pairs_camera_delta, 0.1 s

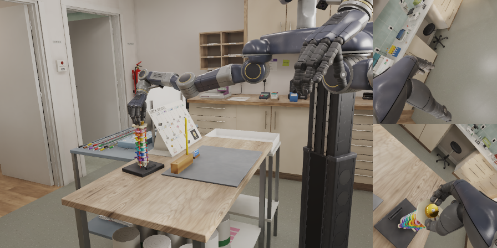R -226 -13 1468, 4 97 23, -38 23 -90, 38, tips 15 20 125, 24 73 125, 6 73 126, -10 40 66, -21 39 60. L 261 -76 576, 4 97 23, 92 -12 38, 96, tips 15 12 123, 21 -106 124, 4 -106 125, -13 -107 122, -28 -104 102. Base. Camera 565, -4 -97 -23

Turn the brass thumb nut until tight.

R: position x=+0 y=+0 z=+0 rotation rx=-0.3 ry=+0.0 rz=+0.0 thumb thumb_x=+0 thumb_y=+0 thumb_z=+0 index index_x=+0 index_y=+0 index_z=+0 ring ring_x=+0 ring_y=+0 ring_z=-1 little little_x=-1 little_y=+0 little_z=+0 | L: position x=+0 y=+1 z=-1 | base forward=+0 left=+0 turn_left=+0.0
